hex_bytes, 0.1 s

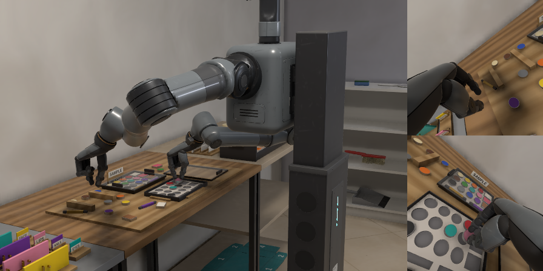R -98 553 1886, 0 100 1, -84 -1 54, 0, tips 16 34 124, 24 56 126, 6 45 63, -14 42 57. L -337 481 1582, -1 100 0, 91 1 -42, 3, tips 17 -32 124, 25 -60 125, 6 -44 75, -13 -40 67. Base. Camera 611, 0 21 98, 100 1 0

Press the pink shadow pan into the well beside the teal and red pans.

800800800800800800FFF800800800800800800800800800800800800800800800800800800F80800800800800800800800800800800800800800800800
